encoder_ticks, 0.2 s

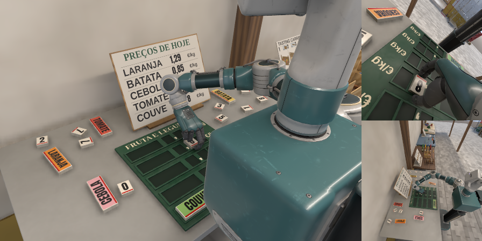R joints 78 33 -94 75 105 -106 -141, 492 -163 912, 1 0 -100, -100 -8 -1, 53, tips 15 13 124, 24 80 125, 7 81 125, -10 40 60, -22 41 54. Torso joints 749. Base. Camera -98 316 1536, 66 -48 -58, -57 -82 3
2933,2425,975,2900,3243,846,443,53,15,13,124,24,80,125,7,81,125,-10,40,60,-22,41,54,749,0,0,2048

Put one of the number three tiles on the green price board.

2946,2431,982,2913,3253,832,455,54,15,13,124,24,81,125,6,81,125,-10,40,62,-21,39,58,750,0,0,2048
